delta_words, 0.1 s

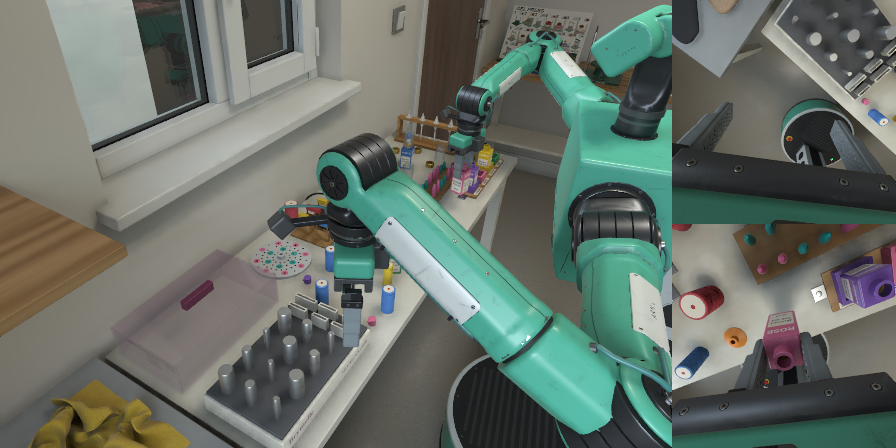R 360 658 1231, 0 100 0, 72 0 70, 36. L 20 469 489, -2 100 0, 3 0 100, 110. Base. Camera 783, 0 56 83, 100 0 0

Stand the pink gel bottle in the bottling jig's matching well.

R right 12 up 42 away 20 ccw 2 close 6 L right 0 B500500500
